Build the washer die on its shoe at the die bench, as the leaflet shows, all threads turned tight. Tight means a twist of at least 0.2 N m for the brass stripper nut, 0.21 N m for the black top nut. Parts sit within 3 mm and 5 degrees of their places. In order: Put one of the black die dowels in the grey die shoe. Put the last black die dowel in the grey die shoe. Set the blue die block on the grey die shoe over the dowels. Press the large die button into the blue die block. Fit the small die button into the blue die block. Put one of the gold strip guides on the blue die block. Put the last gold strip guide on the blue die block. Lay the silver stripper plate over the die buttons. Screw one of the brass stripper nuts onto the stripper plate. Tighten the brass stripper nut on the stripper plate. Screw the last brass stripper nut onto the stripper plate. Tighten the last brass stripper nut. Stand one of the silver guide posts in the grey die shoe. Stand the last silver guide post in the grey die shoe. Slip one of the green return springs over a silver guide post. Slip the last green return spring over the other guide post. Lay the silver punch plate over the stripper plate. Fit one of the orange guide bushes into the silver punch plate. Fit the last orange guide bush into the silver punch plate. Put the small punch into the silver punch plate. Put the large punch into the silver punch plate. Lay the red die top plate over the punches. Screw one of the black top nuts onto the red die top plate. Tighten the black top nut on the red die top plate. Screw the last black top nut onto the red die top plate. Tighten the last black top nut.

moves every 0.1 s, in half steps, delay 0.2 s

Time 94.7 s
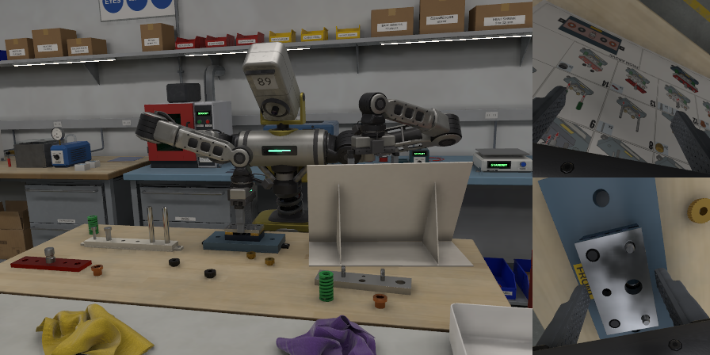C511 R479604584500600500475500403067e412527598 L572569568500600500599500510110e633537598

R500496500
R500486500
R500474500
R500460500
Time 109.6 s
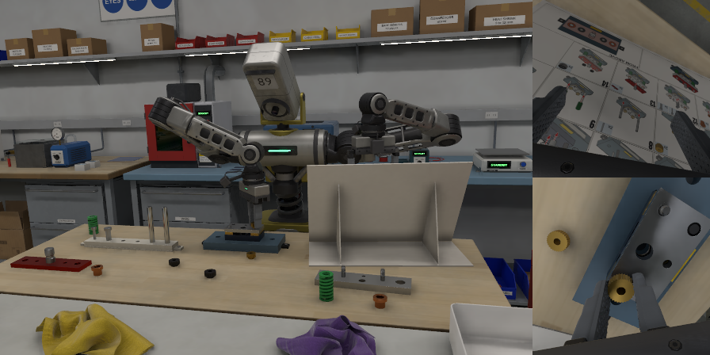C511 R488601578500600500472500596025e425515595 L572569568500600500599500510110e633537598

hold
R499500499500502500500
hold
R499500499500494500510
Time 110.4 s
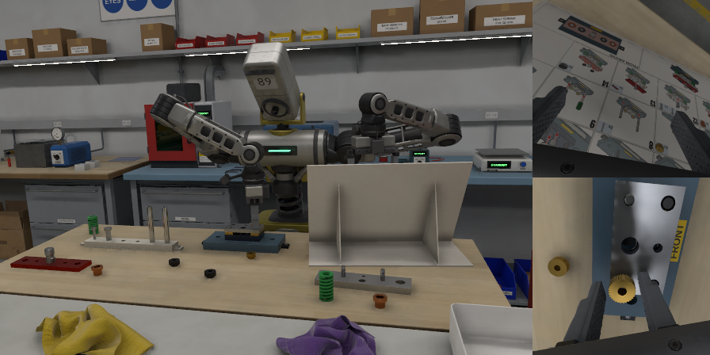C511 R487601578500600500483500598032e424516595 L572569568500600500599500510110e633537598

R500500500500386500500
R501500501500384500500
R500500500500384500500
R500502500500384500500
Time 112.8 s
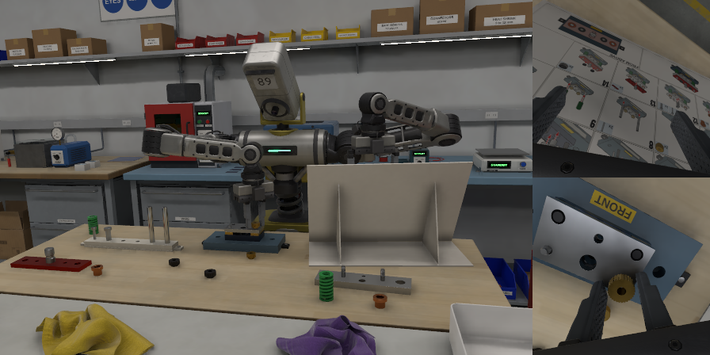C511 R487601578500600500579500561032e417539591 L572569568500600500599500510110e633537598

R500500500499488501500
R500500500499546501500e503490500
R500500500500584500500
R500500500500606500500
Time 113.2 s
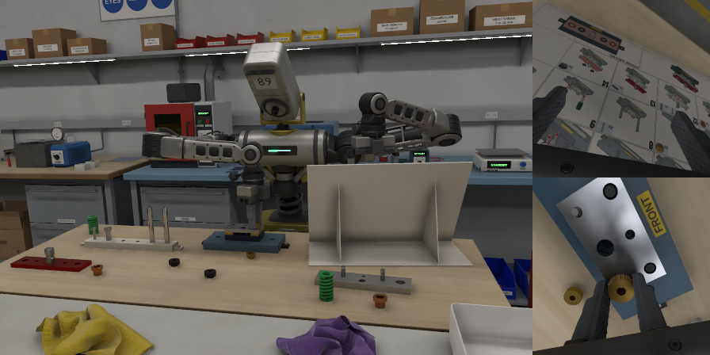C511 R487601578500600500558500582025e417539591 L572569568500600500599500510110e633537598

R500500500500614500500e504484502
R500500500500616500500
R500500500500616500500
R500500500500616500500
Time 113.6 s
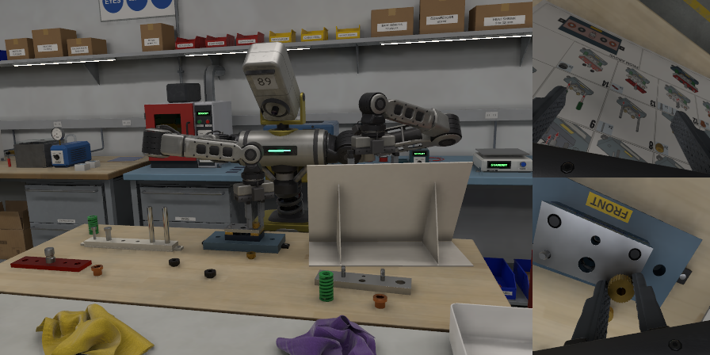C511 R487601578500600500599500516025e417536591 L572569568500600500599500510110e633537598

R500500500500616500500e504486502
R500500500500616500500
R500500500500616500500
R500500500500616500500e503482503
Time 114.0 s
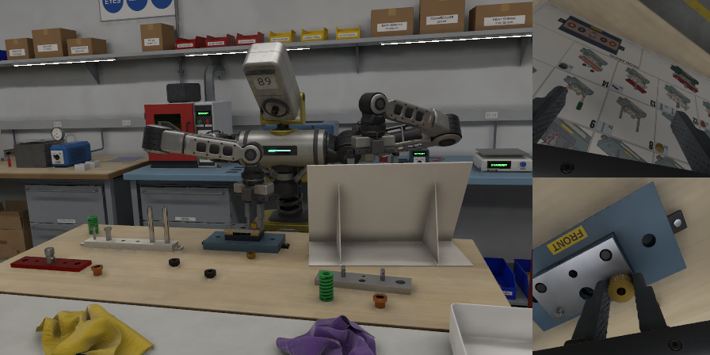C511 R487601578500600500575500434025e418534591 L572569568500600500599500510110e633537598

R500500500500614500500
R500500500500614500500
R500500500500616500500e501482504
R500500500500616500500
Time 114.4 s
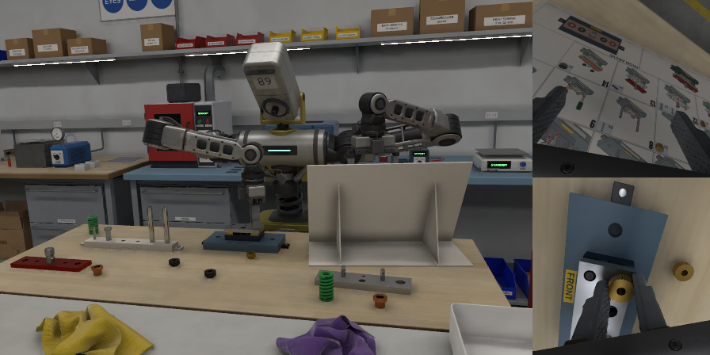C511 R487601578500600500498500400025e418531592 L572569568500600500599500510110e633537598

R500500500500616500500
R500500500500616500500e507480505
R500500500500616500500
R500500500500616500500
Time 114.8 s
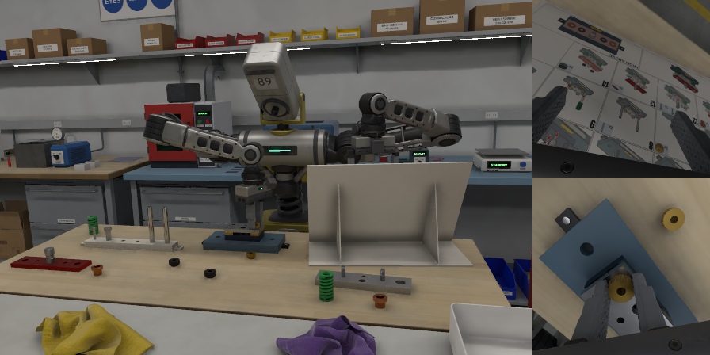C511 R487601578500600500422500438025e420527593 L572569568500600500599500510110e633537598

R500500500500616500500
R500500500500616500500e510476505
R500500500500616500500
R500500500500616500500
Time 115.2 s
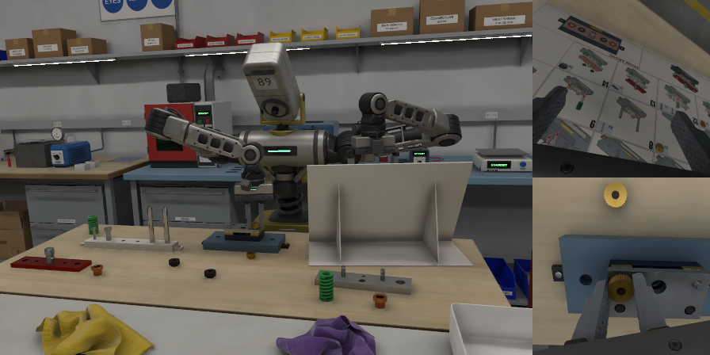C511 R487601578500600500402500521025e421522594 L572569568500600500599500510110e633537598

R500500500500616500500
R500500500500612500500e515472508
R500500500500596500500
R500500500500574500500
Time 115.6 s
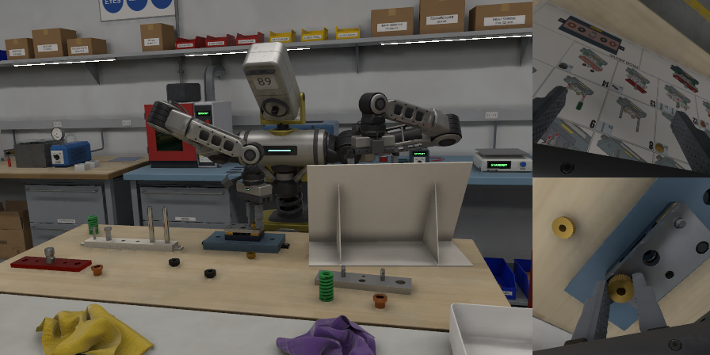C511 R487601578500600500453500588025e424517595 L572569568500600500599500510110e633537598

R500500500500542500500
hold
hold
R500500500500470500510
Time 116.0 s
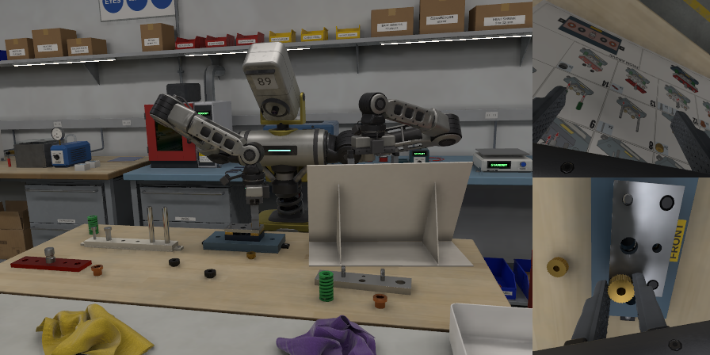C511 R487602578500600500497500600025e425515596 L572569568500600500599500510110e633537598

R500500500500438500507
R500500500500412500500
R500500500500394500500
R499500499500386500500
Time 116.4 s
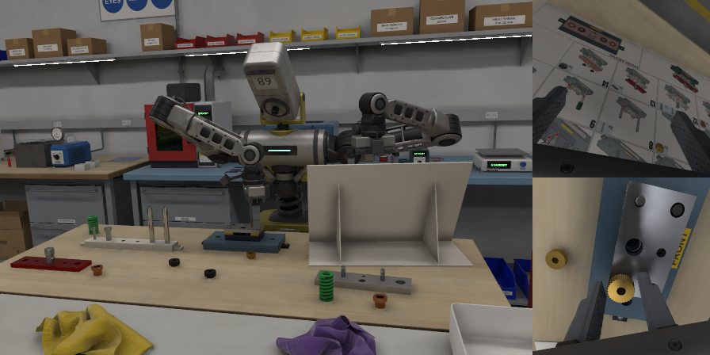C511 R487601578500600500466500594032e424518595 L572569568500600500599500510110e633537598

R500500500500384500500e492520494
R500500500500384500500
R500500500500384500500
R500502500500384500500
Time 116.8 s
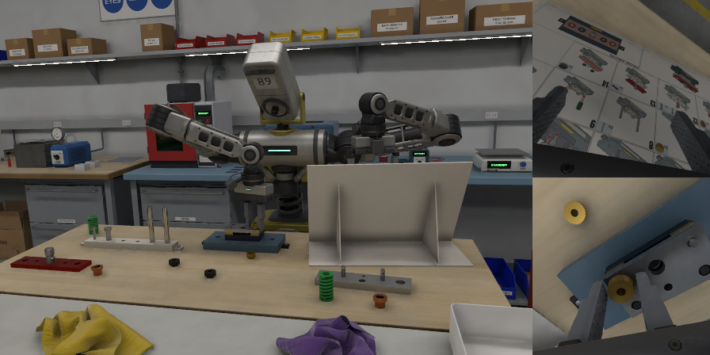C511 R487601578500600500407500536032e421523593 L572569568500600500599500510110e633537598

R501500499499384499500e493516498
R500500500500386500500
R500500500500386500500
R500500500500384500500
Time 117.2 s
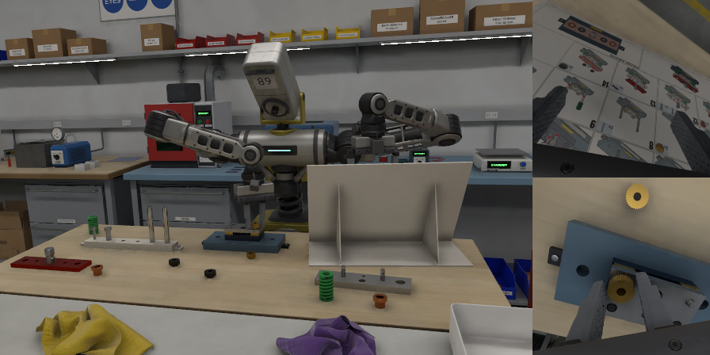C511 R487601578500600500413500451032e420527593 L572569568500600500599500510110e633537598

R500500500500384500500e494514497
R500500500500384500500
R500500500500384500500
R500502500500384500500
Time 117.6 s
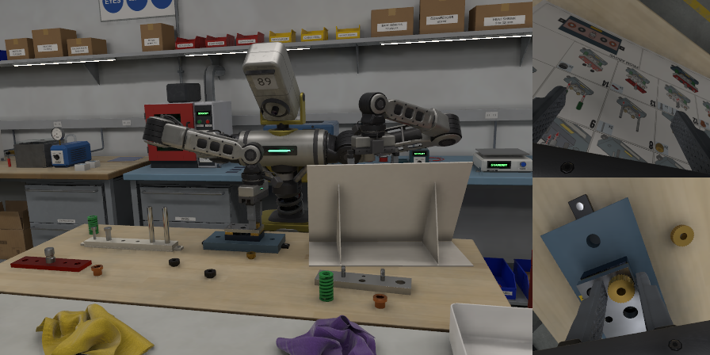C511 R487601578500600500482500402032e418531592 L572569568500600500599500510110e633537598

R500500500500384500500e499510499
R500500500500384500500
R500500500500384500500
R500500500500384500500
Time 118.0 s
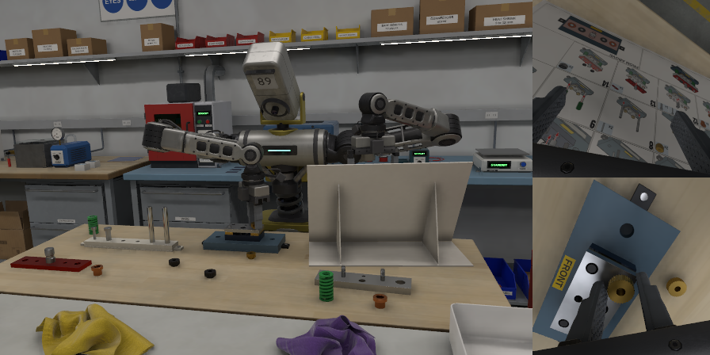C511 R487602578500600500565500424032e418534591 L572569568500600500599500510110e633537598

R500500500500384500500e499510499
R500500500500384500500
R500500500500386500500
R500500500500386500500
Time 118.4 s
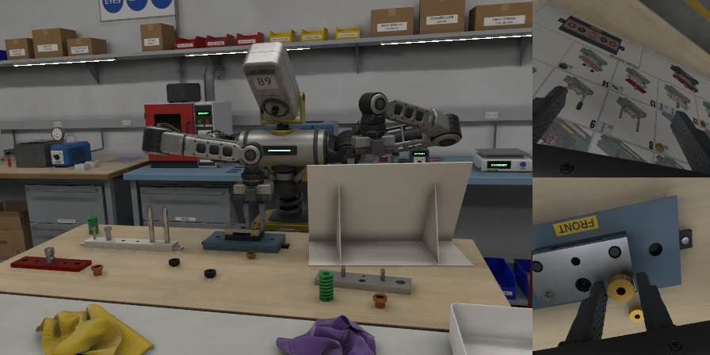C511 R487602578500600500600500501032e417537591 L572569568500600500599500510110e633537598

R500500500500388500500e501506499
R500500500500402500500
R500500500500430500468
R500500500500488500500
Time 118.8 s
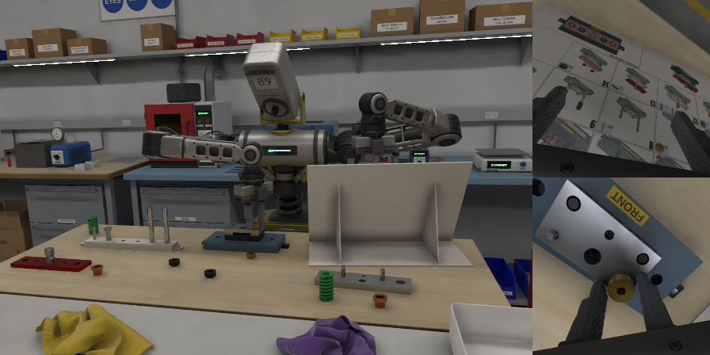C511 R487602578500600500566500576032e417539591 L572569568500600500599500510110e633537598

R500500500499546501500
R500500500499584501500
R500500500500606500500e501486501
R500500500500614500500
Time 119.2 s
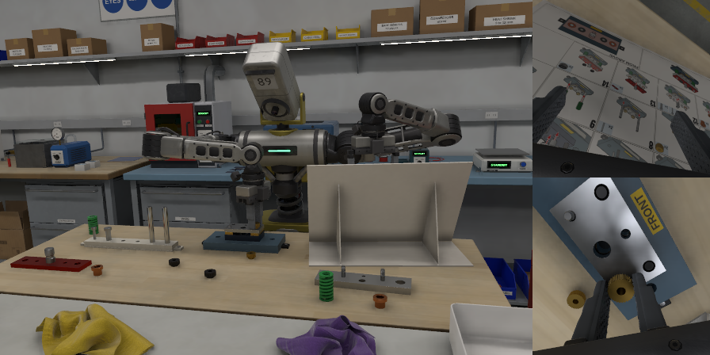C511 R488602578500600500569500572025e417539591 L572569568500600500599500510110e633537598

R500500500500616500500
R500500500500616500500e504486502
R500500500500616500500
R500500500500616500500
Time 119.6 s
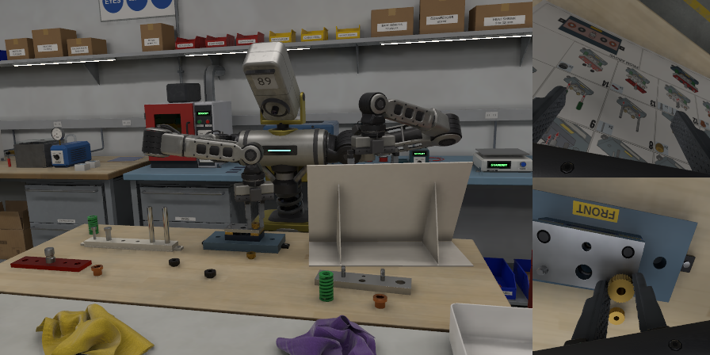C511 R487602578500600500600500495025e417536591 L572569568500600500599500510110e633537598

R500500500500616500500e500486503
R500500500500616500500
R500500500500616500500
R500500500500616500500e503482503
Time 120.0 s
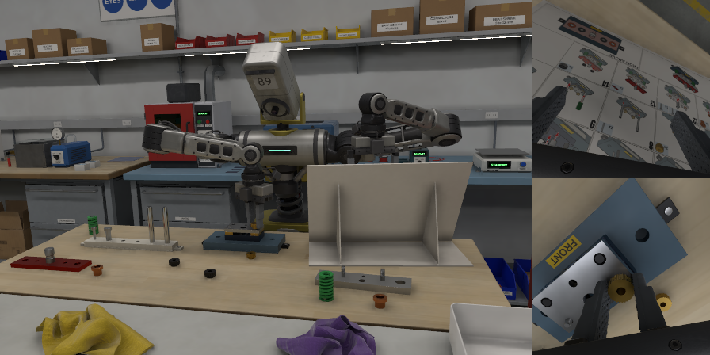C511 R487602578500600500560500420025e418533591 L572569568500600500599500510110e633537598

R500500500500616500500
R500500500500616500500
R501500499500616500500e506482503
R501500499500614500500
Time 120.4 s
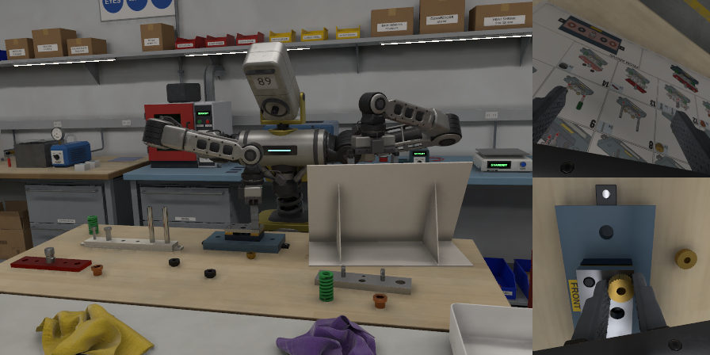C511 R487602578500600500477500403025e418530592 L572569568500600500599500510110e633537598

R501500499500614500500
R501500499500616500500
R500500500500616500500e507478505
R500500500500616500500
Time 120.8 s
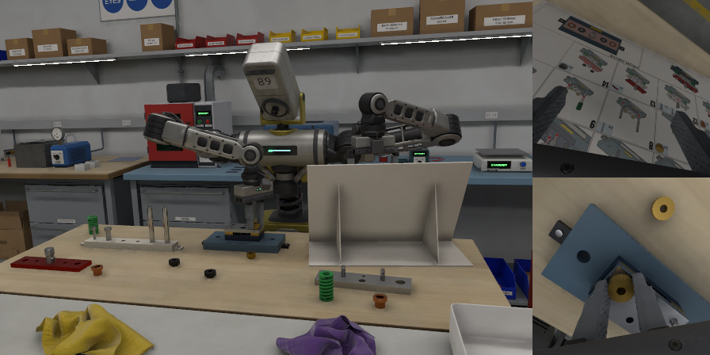C511 R487602578500600500411500455025e420527593 L572569568500600500599500510110e633537598

R499500499500616500500
R499500499500616500500
R499500499500616500500e512474508
R499500499500616500500
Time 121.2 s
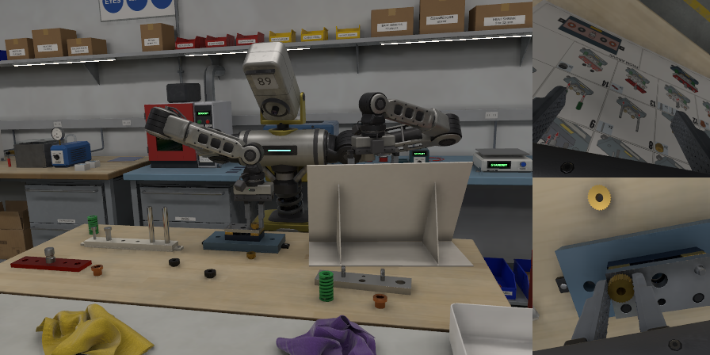C511 R487602578500600500409500541025e421522593 L572569568500600500599500510110e633537598

R499500499500612500500
R499500499500596500500
R499500499500574500500
R499500499500542500500
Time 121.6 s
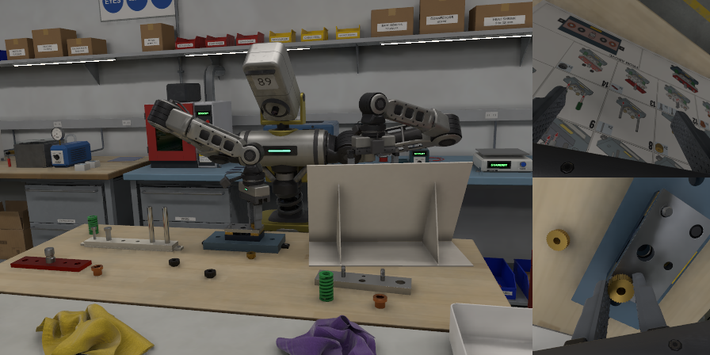C511 R488602578500600500470500595025e424517595 L572569568500600500599500510110e633537598

hold
R499500499500502500500
hold
R499500499500496500510
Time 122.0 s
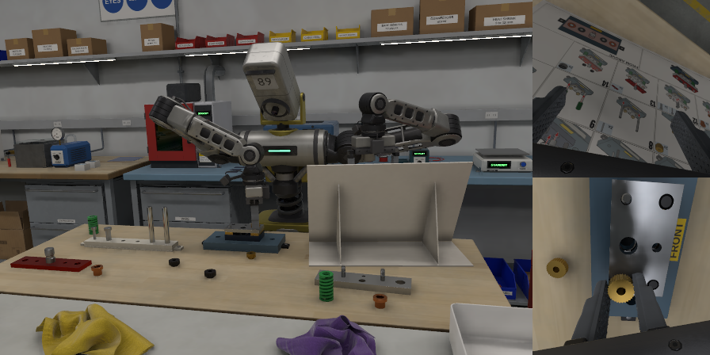C511 R488602578500600500496500600025e425516595 L572569568500600500599500510110e633537598

R499500499500472500507
R500500500500442500500
R501500501500414500500
R500500500500396500500e492518494
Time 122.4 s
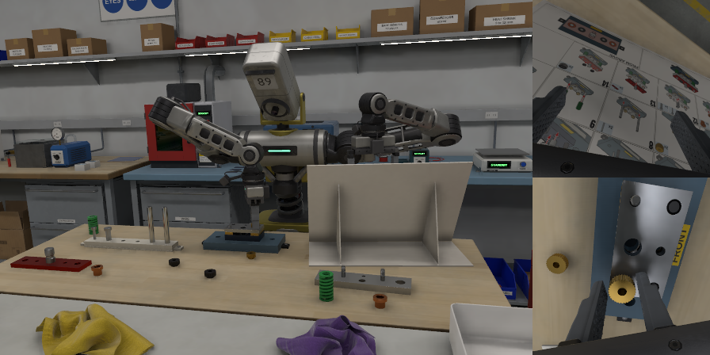C511 R487602578500600500475500597032e424517595 L572569568500600500599500510110e633537598

R500500500500388500500
R500500500499386501500
R500502500500388500500
R500500500500388500500
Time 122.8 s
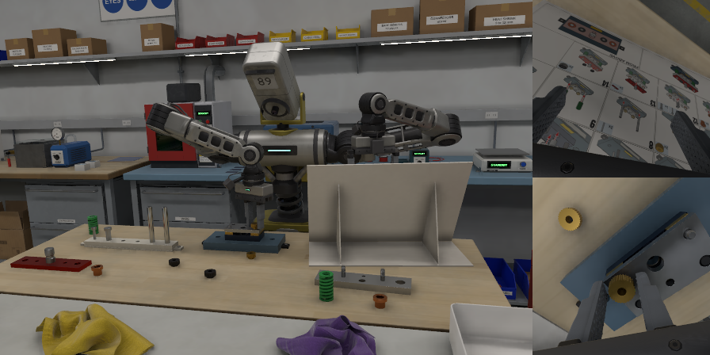C511 R487602578500600500412500547032e422522593 L572569568500600500599500510110e633537598

R500500500500386500500
R500500500500386500500e494514497
R500500500500388500500
R500500500500388500500
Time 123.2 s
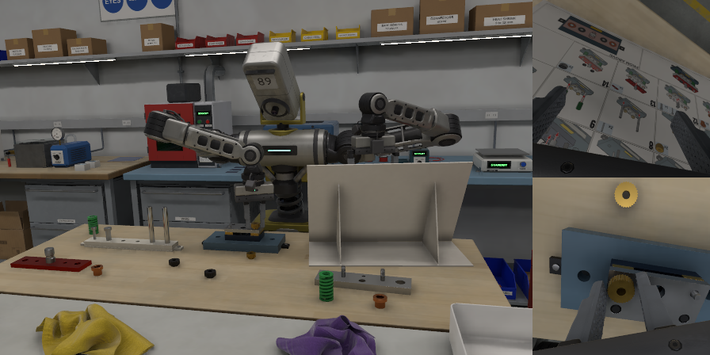C511 R487602578500600500407500464032e420527592 L572569568500600500599500510110e633537598

R500500500500386500500
R500500500500386500500e496514498
R500500500500388500500
R500500500500388500500
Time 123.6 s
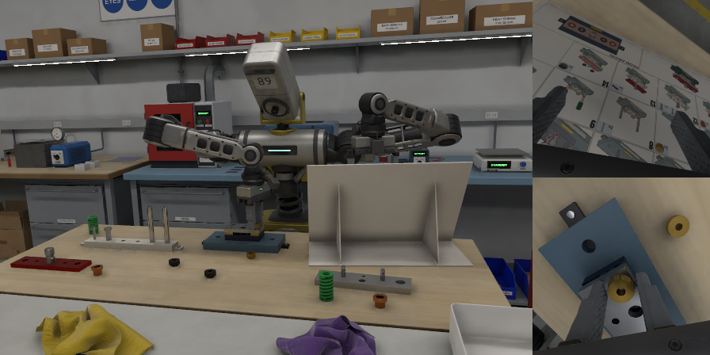C511 R487602578500600500466500406032e419530592 L572569568500600500599500510110e633537598

R500500500500388500500e496512498
R500500500500386500500
R500500500500386500500
R500500500500388500500
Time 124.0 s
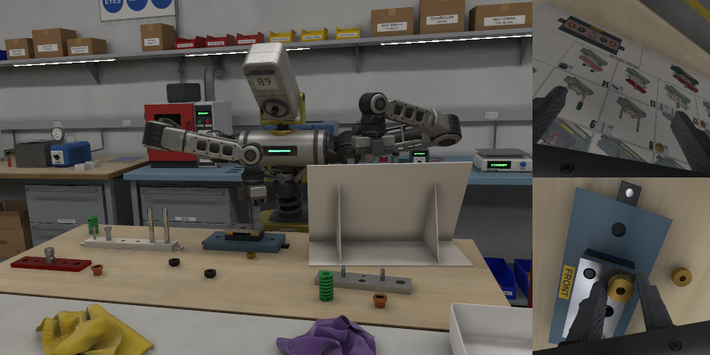C511 R487602578500600500549500413032e418534591 L572569568500600500599500510110e633537598

R500500500500388500500e499508499
R500502500500390500500
R500500500500406500500
R500500500500428500468
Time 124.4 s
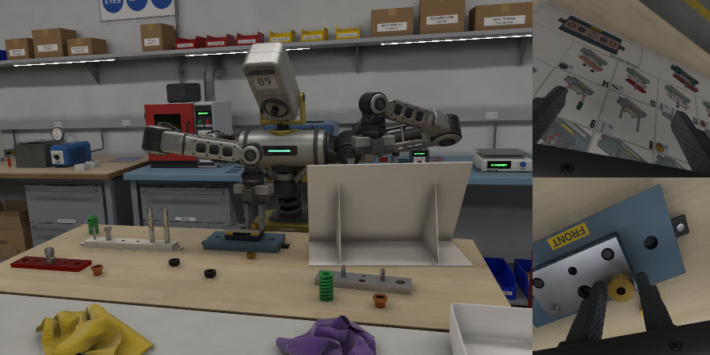C511 R487602578500600500598500479032e417536591 L572569568500600500599500510110e633537598

R500500500500460500500
R500500500501486501500
hold
hold
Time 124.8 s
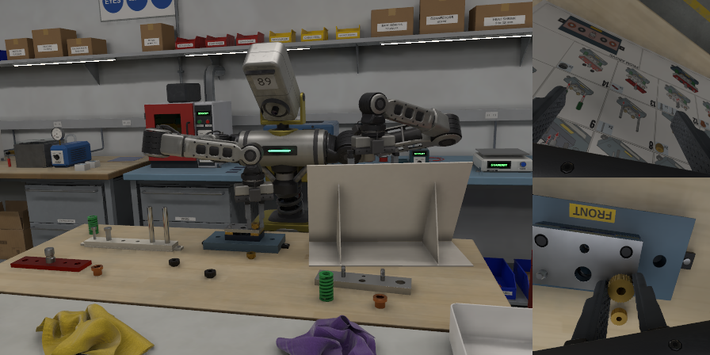C511 R487602578500600500599500513025e417538591 L572569568500600500599500510110e633537598

hold
R500500500500524500500
R500500500500552500500
R500500500500574500500e504486502
R500500500500588500500
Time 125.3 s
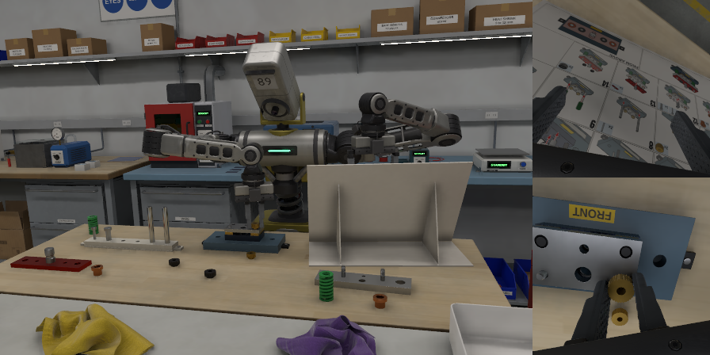C511 R487602578500600500600500501025e417538591 L572569568500600500599500510110e633537598

R500500500500594500500
R500500500500594500500
R500500500500594500500
R500500500500596500500e507484502
